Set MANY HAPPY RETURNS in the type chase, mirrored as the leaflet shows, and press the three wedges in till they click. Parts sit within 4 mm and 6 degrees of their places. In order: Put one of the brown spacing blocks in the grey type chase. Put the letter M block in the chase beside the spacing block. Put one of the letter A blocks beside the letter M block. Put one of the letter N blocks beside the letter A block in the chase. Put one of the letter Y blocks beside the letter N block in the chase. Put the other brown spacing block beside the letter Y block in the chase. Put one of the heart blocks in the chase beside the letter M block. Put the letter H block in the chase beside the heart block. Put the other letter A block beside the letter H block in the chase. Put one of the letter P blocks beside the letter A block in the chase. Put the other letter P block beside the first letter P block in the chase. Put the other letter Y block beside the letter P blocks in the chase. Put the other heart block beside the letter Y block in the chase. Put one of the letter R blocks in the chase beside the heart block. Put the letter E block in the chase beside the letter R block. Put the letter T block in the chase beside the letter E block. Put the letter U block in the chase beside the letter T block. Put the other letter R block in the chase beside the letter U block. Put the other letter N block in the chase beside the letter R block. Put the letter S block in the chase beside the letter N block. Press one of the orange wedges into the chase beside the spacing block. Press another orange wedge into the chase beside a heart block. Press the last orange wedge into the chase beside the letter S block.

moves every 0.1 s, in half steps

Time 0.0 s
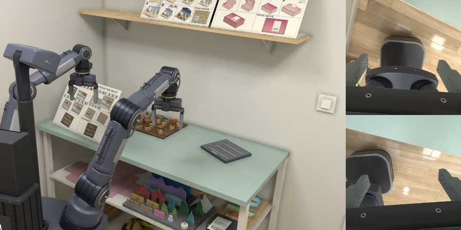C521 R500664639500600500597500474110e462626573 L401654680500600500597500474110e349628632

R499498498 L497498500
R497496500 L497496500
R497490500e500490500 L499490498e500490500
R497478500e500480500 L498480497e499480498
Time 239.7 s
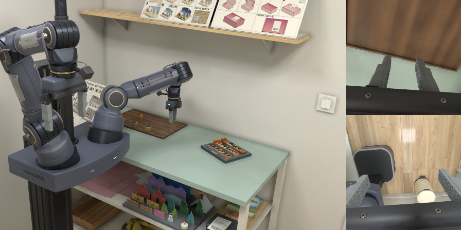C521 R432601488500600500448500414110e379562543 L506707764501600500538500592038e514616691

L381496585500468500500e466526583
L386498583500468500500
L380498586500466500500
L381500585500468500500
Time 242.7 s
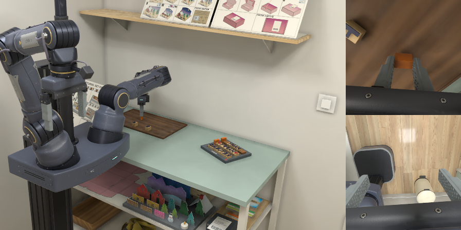C521 R432601488500600500448500414110e379562543 L462712796500600500497500600028e490632727

L500448497
L512450486500502500500e516470482
L527460474500508500500e530476471
L559476448500518500500
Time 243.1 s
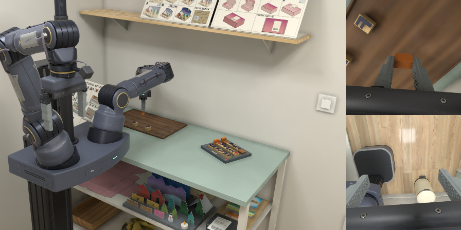C521 R432601488500600500448500414110e379562543 L466703792500600500501500600028e493626723

L582486426500526500500
L599494409500530500500
L597496408499532501500e561464407
L603498405499532501500e556470403
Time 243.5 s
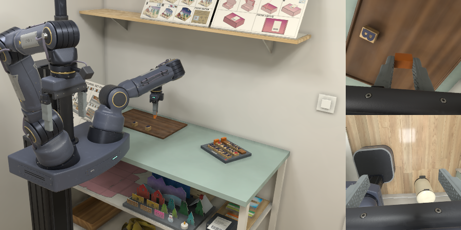C521 R432601488500600500448500414110e379562543 L486702774500600500522500597028e506617707

L605498407500532500500e548472403
L603498408500532500500e538472404
L602498409500532500500e530476410
L600498408500532500500e524480410
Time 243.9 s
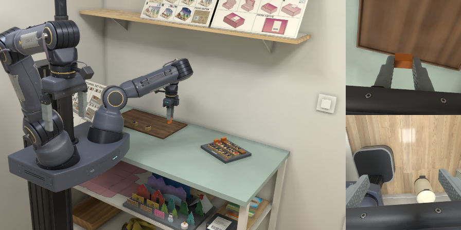C521 R432601488500600500448500414110e379562543 L508702756500600501544500590028e514612687

L602500407499532499500e518482413
L603500405497534500500e515488415
L600498411499532501500e511494422
L605498407500532500500e508498422
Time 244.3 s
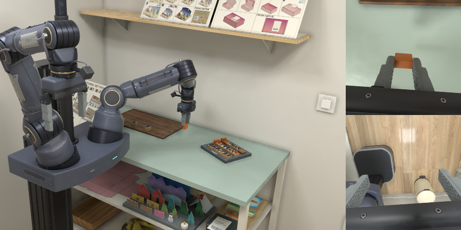C521 R432601488500600500448500414110e379562543 L529702737499600500563500577028e517609669

L602498409499532499500e505502428
L600498411499532499500
L600500411499532499500
L583508425500526500500
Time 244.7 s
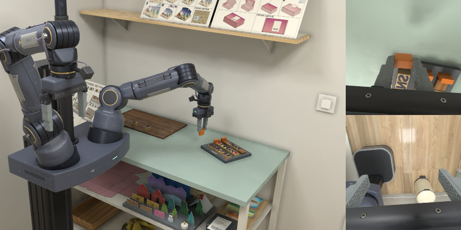C521 R432601488500600500448500414110e379562543 L550703718500600500579500561028e518610656

L563514441500520500500
L539520465499512499500
L522520479500508497500e506520489
L507514493
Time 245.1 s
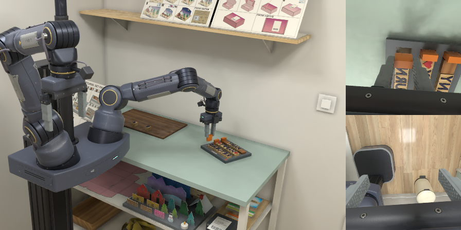C521 R432601488500600500448500414110e379562543 L557707711500600500584500555028e519614652

hold
hold
hold
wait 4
L499510501
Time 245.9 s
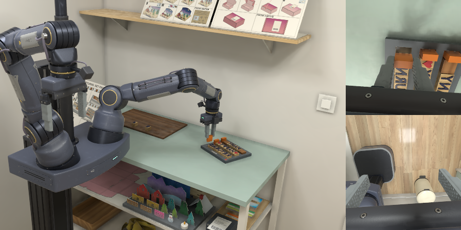C521 R432601488500600500448500414110e379562543 L558707711500600500584500555028e519614652

L499522501
L499528501
L499526501
L497522500
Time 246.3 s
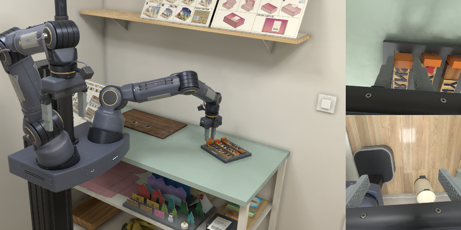C521 R432601488500600500448500414110e379562543 L558713711500600500584500555028e520617653

L497518500
L497514500
L497514500
L499512501
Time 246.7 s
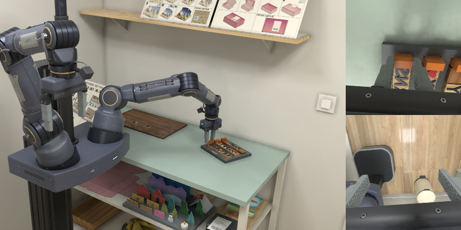C521 R432601488500600500448500414110e379562543 L558715711501600500584500554028e521619653

L499514501
L499518501
L497522500
hold
hold
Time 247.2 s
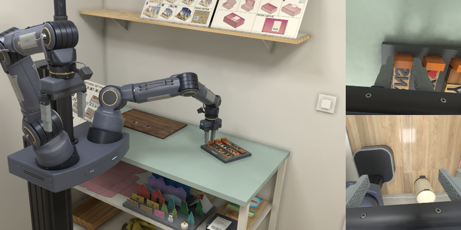C521 R431601488500600500448500414110e379562543 L558716711501600500584499554028e521620654

L497512503
L496504501
L496498501
L496494501
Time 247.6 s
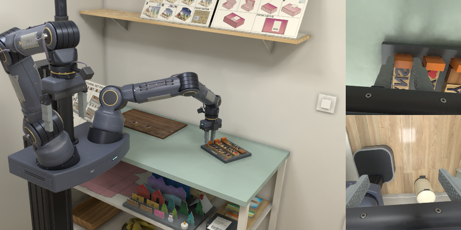C521 R432601488500600500448500414110e379562543 L558716711501600500584500554028e521619653

hold
hold
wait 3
L499496501500500500510
hold
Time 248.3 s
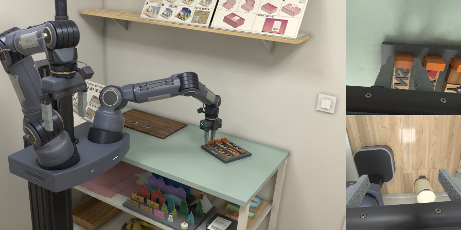C521 R432601488500600500448500414110e379562543 L558716711500600500584500554028e521619654

hold
L497498500
L497498500
L499490499
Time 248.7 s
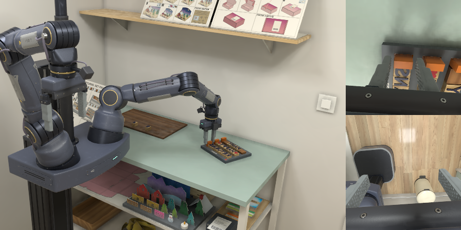C521 R432601488500600500448500414110e379562543 L557715712500600500584500554038e521619654

L499478499e499496493
L497464500
L500454500
L509442494
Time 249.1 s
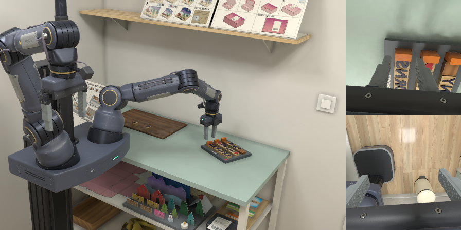C521 R432601488500600500448500414110e379562543 L558708711501600500584500555038e520616652

L520436483500500500540
L541444465500500500540
L560452450501500501540
L572444442501500501540e499506476
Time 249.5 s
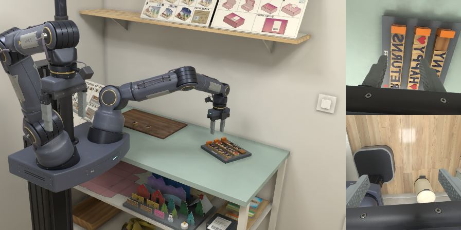C521 R432601488500600500448500414110e379562543 L567697703500600501584500555058e518612649

L576426437500500500540e499502484
L576416437499500499540e500498497
L573418440499500499532
L561428451
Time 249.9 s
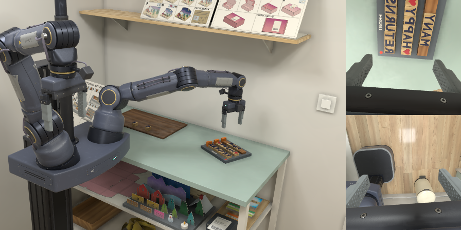C521 R432601488500600500448500414110e379562543 L583680691500600500584500555104e518611648

L547444462
L527466476
L514482486
L504494496
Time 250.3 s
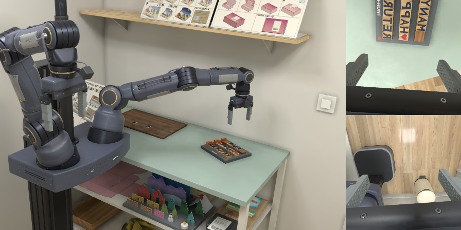C521 R432601488500600500448500414110e379562543 L589674686500600500584500555110e518612651

hold
hold
L497500500500500500500
hold
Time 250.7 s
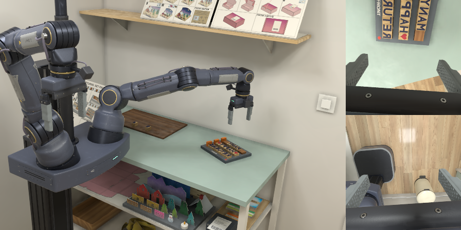C521 R432601488500600500448500414110e379562543 L589674686500600500584500555110e519612651

hold
hold
hold
hold
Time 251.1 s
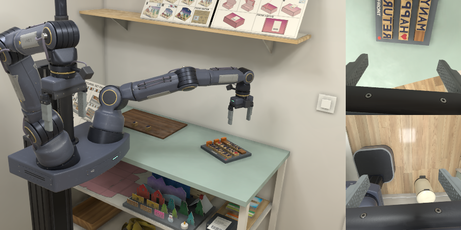C521 R432601488500600500448500414110e379562543 L589674686500600500584500555110e519612651

done
